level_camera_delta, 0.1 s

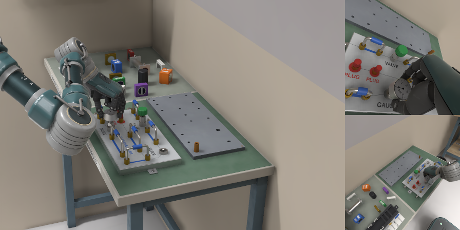R -166 776 1527, 0 100 0, 100 0 4, 22, tips 14 21 124, 16 73 125, 7 45 63, -10 43 56, -22 42 51. Base. Camera 840, 1 45 89, 100 -2 0

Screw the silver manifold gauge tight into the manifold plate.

R499499500500525500501t500499500i500500500m500500500r500500500l501499501 B500500500
